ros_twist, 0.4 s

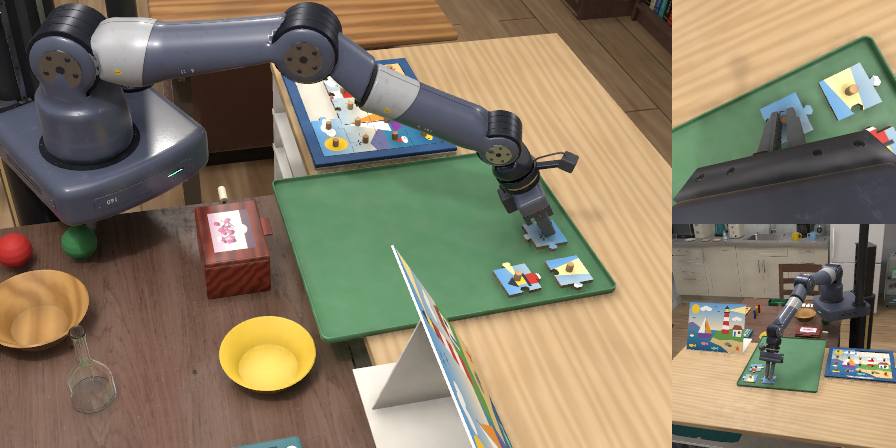R 615 553 29, 30 42 -86, 81 -58 0, 11. Base. Camera 1191 -486 1011, -55 51 -66, 66 75 3

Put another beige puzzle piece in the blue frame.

twist: {linear: {x: -0.002, y: -0.001, z: 0.042}, angular: {x: -0.01, y: 0.00, z: 0.02}}
gripper: {position: 0.000}
cmd_vel: {linear: {x: 0.000, y: 0.000}, angular: {z: 0.000}}
